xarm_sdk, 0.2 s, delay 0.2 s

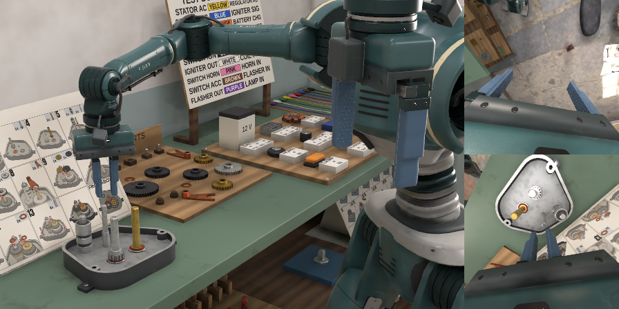R 530 -230 138, 0 0 -100, 100 2 0, 18. L 363 447 417, 0 0 -100, 0 100 0, 110. Base. Camera 696 994 635, -31 -89 -33, -95 33 0
right.set_servo_cartesian([530.4, -230.3, 137.7, 179.8, 0.1, 90.9])
right.set_gripper_position(139)
left.set_servo_cartesian([362.7, 447.1, 417.2, -180.0, 0.0, -180.0])
left.set_gripper_position(850)
base.move(0.0, 0.0, 0.0)

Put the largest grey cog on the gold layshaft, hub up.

right.set_servo_cartesian([482.7, -301.1, 128.7, 179.8, 0.1, 91.0])
right.set_gripper_position(301)
left.set_servo_cartesian([362.6, 446.7, 417.4, -180.0, 0.0, -180.0])
